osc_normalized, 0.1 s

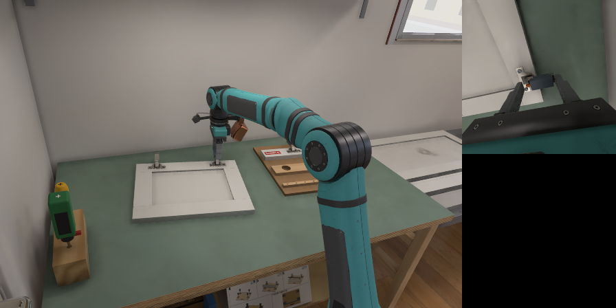R 864 32 878, 0 0 -100, 96 -27 0, 63. Base. Camera -115 524 1512, 75 -43 -50, -45 -89 8

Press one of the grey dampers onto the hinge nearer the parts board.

[0.001, 0.002, 0.023, 0.000, 0.000, 0.000, -0.14, 0.000, 0.000, 0.000]
